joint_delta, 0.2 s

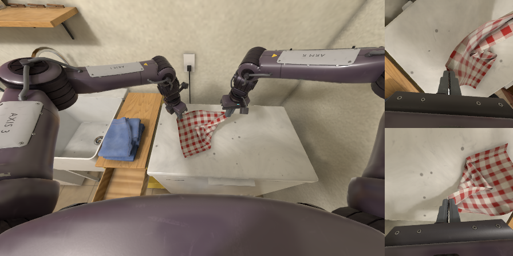R joints 111 34 -123 93 -62 13 -40, 542 -180 1046, 8 5 -100, -15 99 4, 2. L joints 95 23 -107 82 -66 6 106, 557 66 1012, 9 -13 -99, -69 -72 4, 2. Torso joints 844. Base. Head 0 56. Camera 129 -1 1543, 55 0 -83, 0 -100 0

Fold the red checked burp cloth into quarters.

R535503496529489515430501 L545554493567501527440498 T501 B500500500
